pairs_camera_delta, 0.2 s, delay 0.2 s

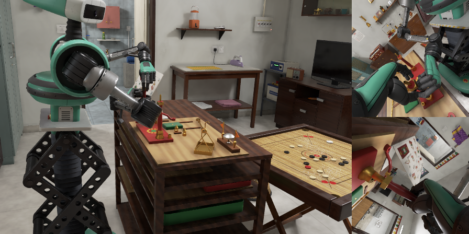R -142 -96 1687, 93 -7 36, -37 -27 89, 0, tips 15 44 123, 24 53 125, 6 50 124, -10 43 56, -22 42 51. L -161 -149 1668, -1 97 22, -25 -22 94, 41, tips 15 -19 124, 23 -74 125, 7 -74 125, -10 -40 66, -21 -39 60. Base. Camera 563, 3 -96 -29

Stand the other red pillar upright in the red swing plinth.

R: position x=+0 y=+0 z=+0 rotation rx=-0.1 ry=+0.0 rz=-0.1 thumb thumb_x=-1 thumb_y=+13 thumb_z=-5 index index_x=-2 index_y=-6 index_z=-2 middle middle_x=+0 middle_y=-5 middle_z=-3 ring ring_x=+0 ring_y=+0 ring_z=+0 little little_x=+1 little_y=-1 little_z=+1 | L: position x=+0 y=+0 z=+0 grip=-9 thumb thumb_x=+0 thumb_y=-5 thumb_z=+0 index index_x=+0 index_y=+4 index_z=+0 middle middle_x=+0 middle_y=+5 middle_z=+0 ring ring_x=+0 ring_y=+0 ring_z=+0 little little_x=+0 little_y=+0 little_z=+0 | base forward=+0 left=+0 turn_left=+0.0
